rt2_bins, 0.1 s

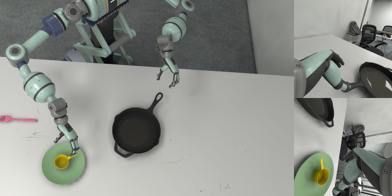R 535 -668 161, 17 -62 -77, 96 27 -1, 94, tips 15 -8 124, 21 101 126, 4 101 126, -13 102 122. L 615 -63 193, 15 -61 -78, -97 -25 0, 62, tips 15 -8 124, 21 -85 126, 4 -85 126, -12 -86 122. Camera 1009 -766 1685, -24 34 -91, 69 72 9

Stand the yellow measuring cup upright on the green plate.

0 128 128 128 128 128 128 6 128 128 128 128 128 128 128 128 128 128 128 128 128 128 128 128 128 128 90 128 128 128 128 128 128 128 128 128 128 128 128
